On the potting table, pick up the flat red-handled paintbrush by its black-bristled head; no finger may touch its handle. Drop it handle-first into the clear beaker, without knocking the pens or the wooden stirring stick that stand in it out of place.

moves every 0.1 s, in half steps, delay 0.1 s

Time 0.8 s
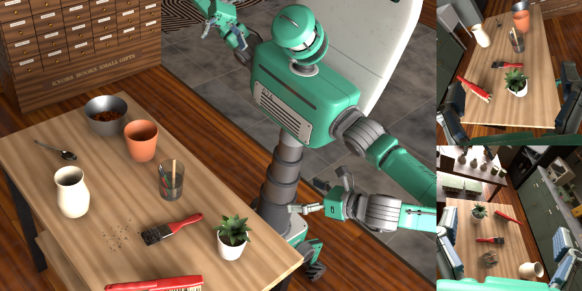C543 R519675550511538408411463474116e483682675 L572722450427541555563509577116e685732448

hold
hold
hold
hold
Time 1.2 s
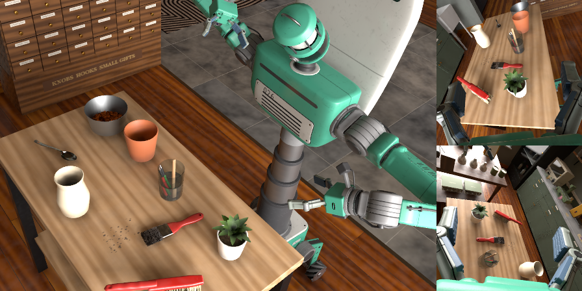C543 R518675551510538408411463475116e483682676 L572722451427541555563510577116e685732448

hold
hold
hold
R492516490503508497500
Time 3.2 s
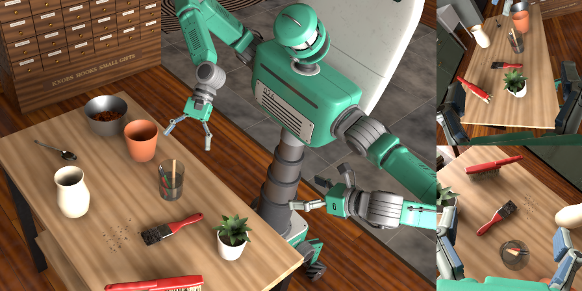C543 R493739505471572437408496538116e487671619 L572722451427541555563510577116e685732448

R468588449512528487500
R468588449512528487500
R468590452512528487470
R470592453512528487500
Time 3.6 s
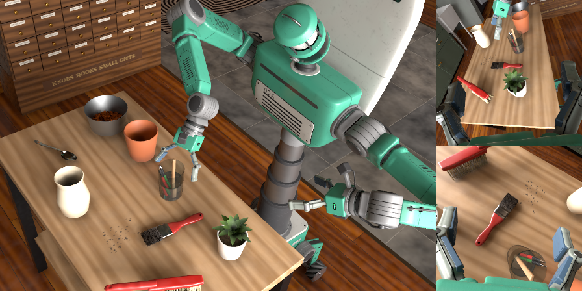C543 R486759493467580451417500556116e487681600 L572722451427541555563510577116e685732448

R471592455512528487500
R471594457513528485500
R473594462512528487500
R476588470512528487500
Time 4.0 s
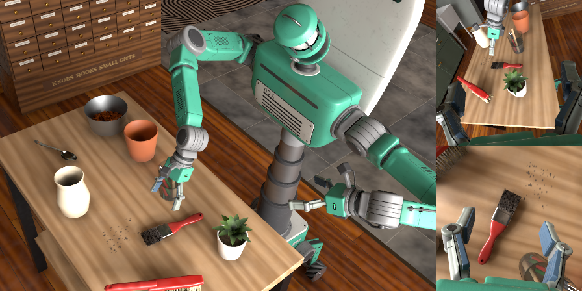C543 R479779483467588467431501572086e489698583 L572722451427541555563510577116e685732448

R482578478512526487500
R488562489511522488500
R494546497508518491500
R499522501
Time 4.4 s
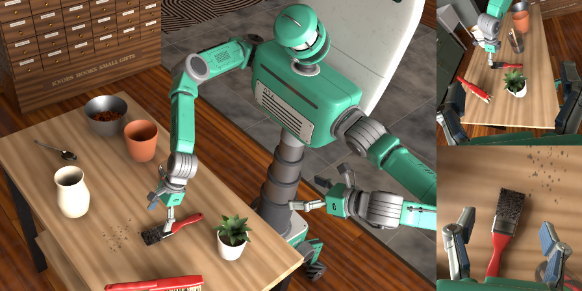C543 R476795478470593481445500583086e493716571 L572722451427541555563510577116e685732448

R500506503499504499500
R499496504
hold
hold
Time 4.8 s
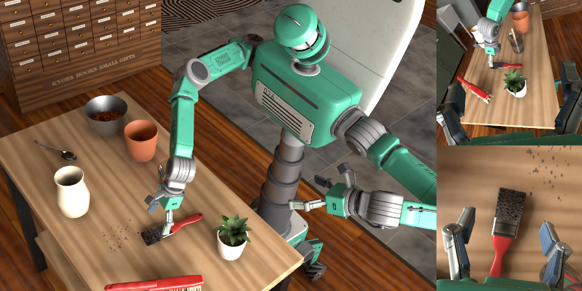C543 R475797478471594482448500585086e494720570 L572722451427541555563510577116e685732448

hold
R502494504
R502492507
hold
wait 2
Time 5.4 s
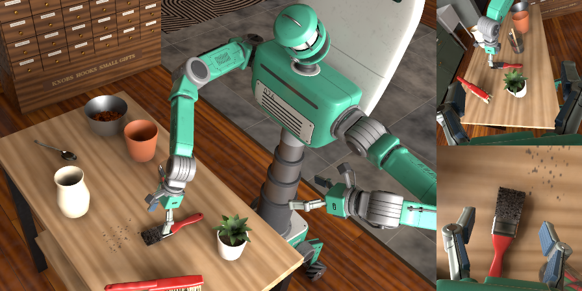C543 R476797478471594482448500585086e494719570 L572722451427541555563510577116e685732448

R496532502
R489562501503500500500
R489568501
R490550499
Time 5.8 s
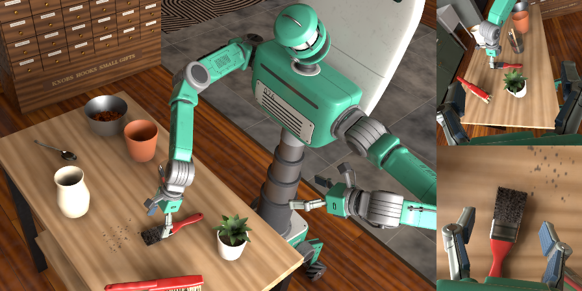C543 R474804478471594483448500585086e495724568 L572722451427541555563510577116e685732448

R497532500
R497518503
R499508504
hold
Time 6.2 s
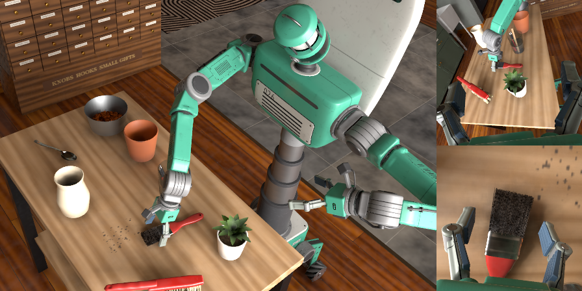C543 R473812477471594483448499585086e496731567 L572722451427541555563510577116e685732448

hold
hold
hold
R502496504499500501460
R502496504499500501460
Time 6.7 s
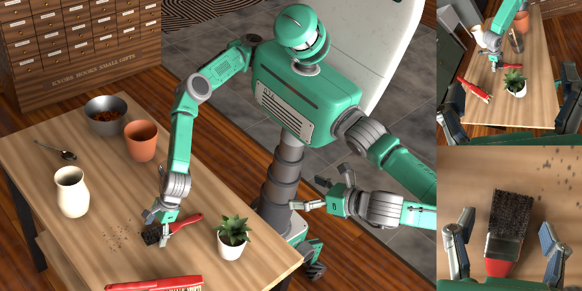C543 R473813477471594483448499585086e496732567 L572722451427541555563510577116e685732448

R502496504499500499460
hold
R499496504500500500500
R500496506500500500460
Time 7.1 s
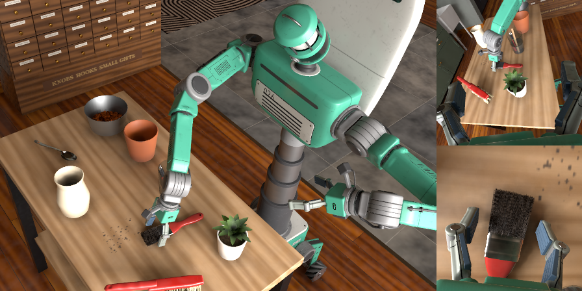C543 R473813477471594482448500585068e496731567 L572722451427541555563510577116e685732448

R502496504500500500460
R502496504500500500490
R502496504500500500490
R502496504500500500490
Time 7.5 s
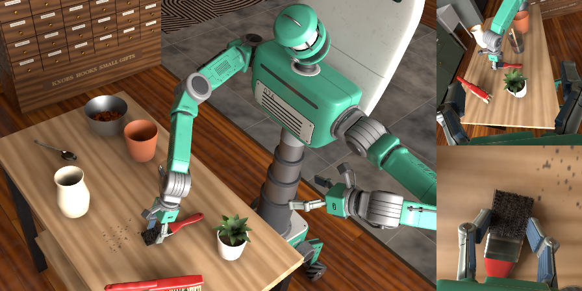C543 R473813477471594483448500585049e496732567 L572722451427541555563510577116e685732448

R502490504499500501500
R500462503492498506500
R499428504484494512500
R500402506477490517500
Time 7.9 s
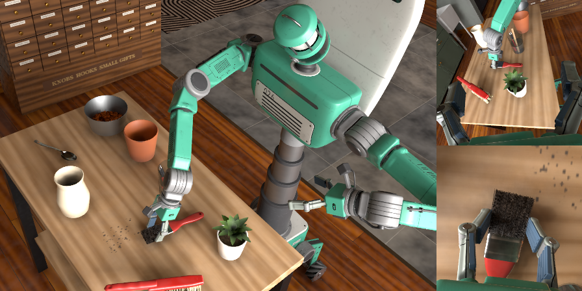C543 R473808477468592478447501585049e495728568 L572722451427541555563510577116e685732448

R502394507473488521500
R502392510471488523500
R503392511471488523500
R503392514471488523500
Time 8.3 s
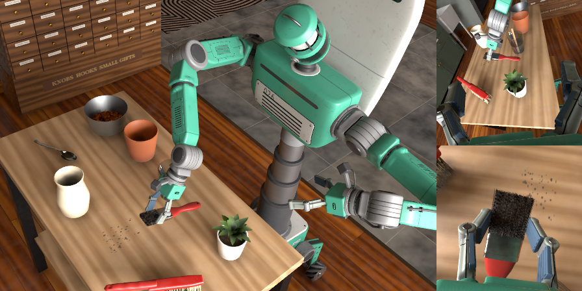C543 R473786478457580457439509579049e491706576 L572722451427541555563510577116e685732448

R504392517471488520500
R504394520471488520500
R503396524471488523500
R506396529470488524500
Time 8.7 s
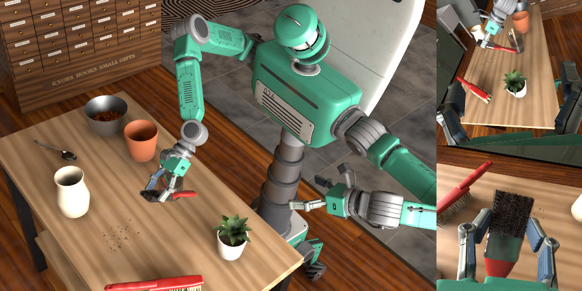C543 R474764481451561438430515570049e491689587 L572722451427541555563510577116e685732448

R507398534471488523500
R507400539471486523500
R509402546470486524500
R512406555468488523500
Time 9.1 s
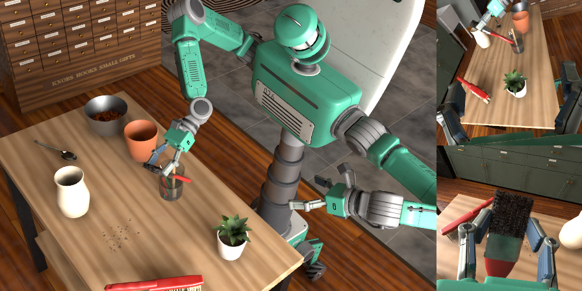C543 R475743488449538423421516559049e487680601 L572722451427541555563510577116e685732448

R514414562470488521500
R515422570470488524500
R516432580470488524500e471506576
R518446590470488524500e470516578
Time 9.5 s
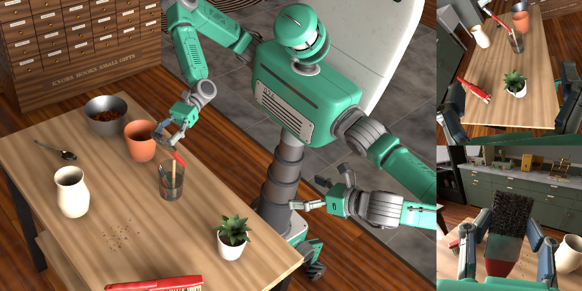C543 R478726502453511413414514549049e480679618 L572722451427541555563510577116e685732448

R519462595470488524500e465530577
R520478600468488523500
R520494600470488521500
R517508588471488523500
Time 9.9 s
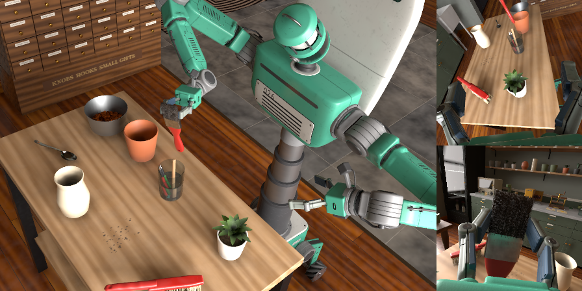C543 R483719522461484409408509538049e473684637 L572722451427541555563510577116e685732448

R515516573470488524500
R511518553474490520500
R507516536481494515500
R504510520489496509500
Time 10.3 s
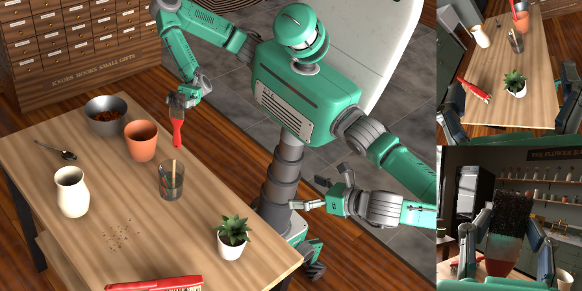C543 R486722536473461412404502529049e466697647 L572722451427541555563510577116e685732448

R502504507496498504500
hold
hold
hold
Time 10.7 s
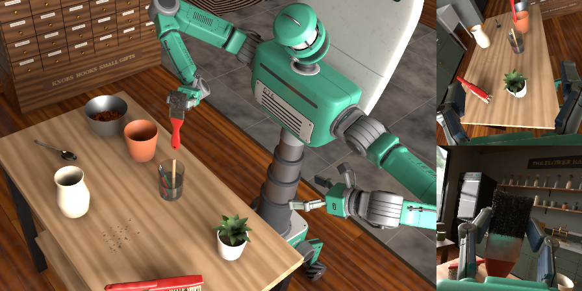C543 R486723537475458413404500528049e465701648 L572722451427541555563510577116e685732448

hold
R500522503503502500500e496506483
R499550501e490522472
R497576497e481544461
R496592496e479560451
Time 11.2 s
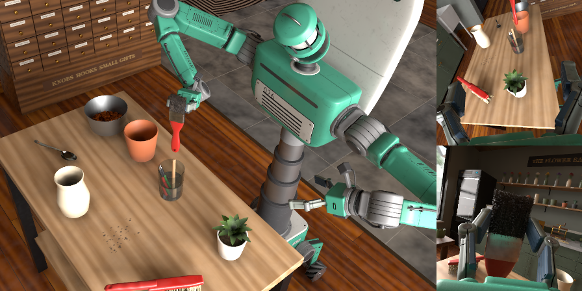C543 R486728537474459412404500528049e464703645 L572722451427541555563510577116e685732448

R497598494500500500500
R498596496
R500588497
R500580497501500499500
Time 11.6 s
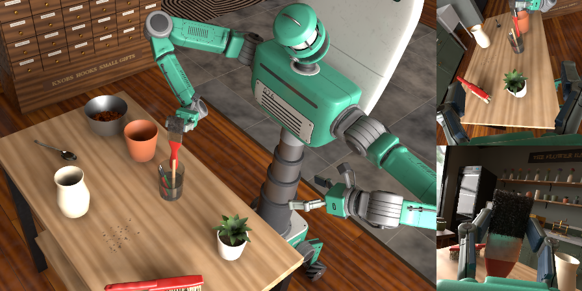C543 R485749535474459412404500528049e460716635 L572722451427541555563510577116e685732448

R500570497
R500560497
R499548499
R500538500
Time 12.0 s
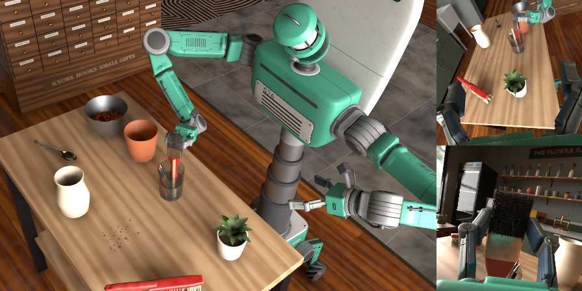C543 R485765534474460412404500528049e459728629 L572722451427541555563510577116e685732448

R499526501
R500516503
R500506503
hold
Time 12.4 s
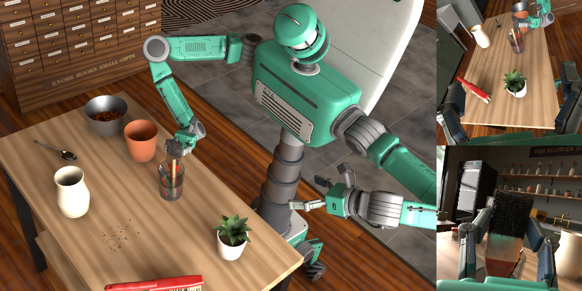C543 R485771534474460412404500528049e459733627 L572722451427541555563510577116e685732448

hold
R500498503499500501540
R500498503499500501540
R500498503500500500540
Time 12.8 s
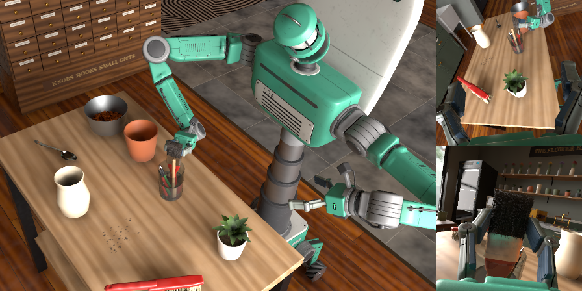C543 R485772534474460412404500528049e459733627 L572722451427541555563510577116e685732448

R502496504500500500540
R502496504500500500538
hold
hold
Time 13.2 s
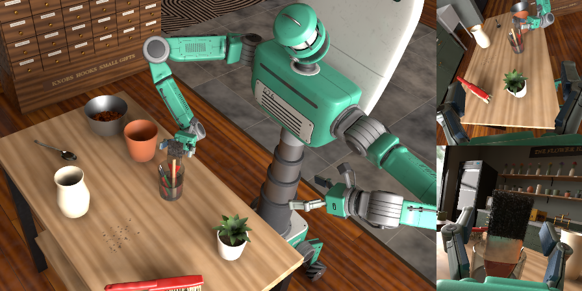C543 R485772534474460412404500528089e459733627 L572722451427541555563510577116e685732448

hold
R502488510500500500523
R507470522
R512452541
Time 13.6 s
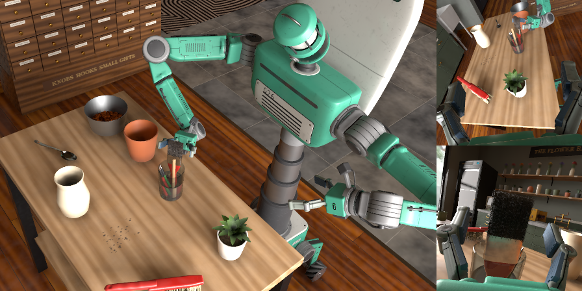C543 R485771534474460412404500528106e459733627 L572722451427541555563510577116e685732448

R517438556
R520432564
R520430567
R518440563
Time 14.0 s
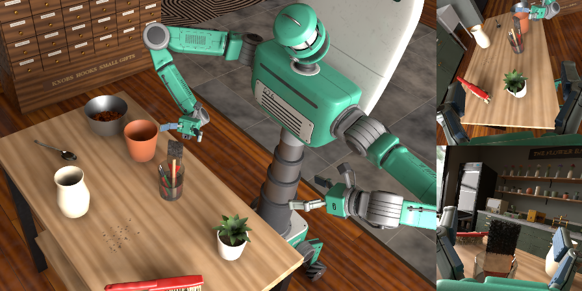C543 R488759544474460412404500529116e459724638 L572722451427541555563510577116e685732448

R514452550e509468549
R509470532
R503486514
hold
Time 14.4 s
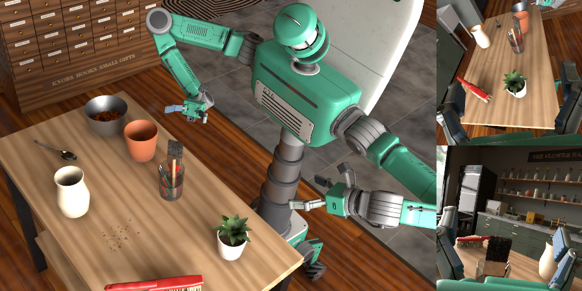C543 R491750555474460412404500528116e460717650 L572722451427541555563510577116e685732448

hold
hold
hold
hold
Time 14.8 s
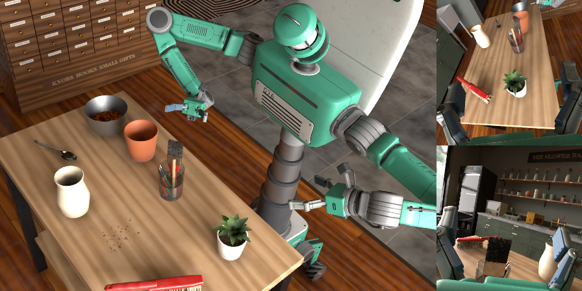C543 R491749555474460412404500528116e460717651 L572722451427541555563510577116e685732448

hold
hold
hold
hold
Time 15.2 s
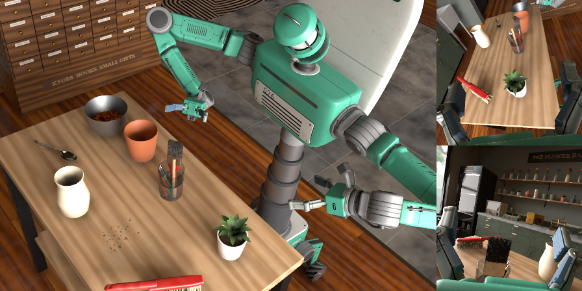C543 R491749555474460412404500528116e460717651 L572722451427541555563510577116e685732448

hold
hold
hold
hold
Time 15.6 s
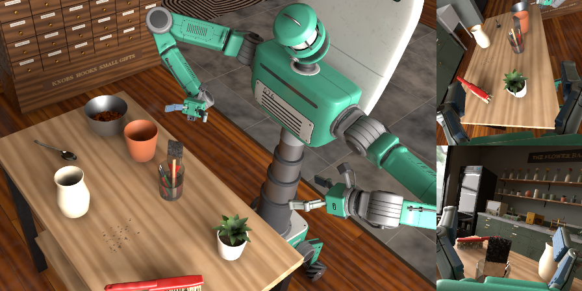C543 R491749555474460412404500528116e460717651 L572722451427541555563510577116e685732448

done
